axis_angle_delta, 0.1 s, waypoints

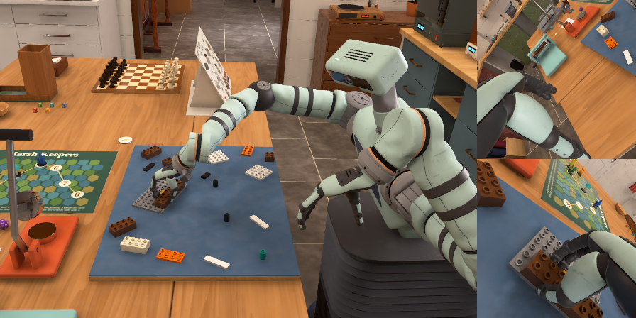R 711 -25 41, 3 2 -100, 93 -38 2, 25, tips 13 20 104, 20 58 105, 5 58 104. L 367 422 303, 0 0 -100, -100 0 0, 81, tips 13 10 103, 18 -89 104, 3 -90 105. Base. Camera 566 1036 775, -5 -87 -50, -100 4 3

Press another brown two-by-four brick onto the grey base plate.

right position: 0.0 0.0 -1.0; rotation: -0.33 0.94 0.11 0.5; gripper: 1.1; thumb: 0.3 3.1 -1.3; index: -0.2 -1.7 -0.5; middle: 0.0 -1.5 -0.5
left position: 0.2 -0.1 0.0; rotation: 0.71 0.61 0.37 0.1
base: 0.0 0.1 0.0
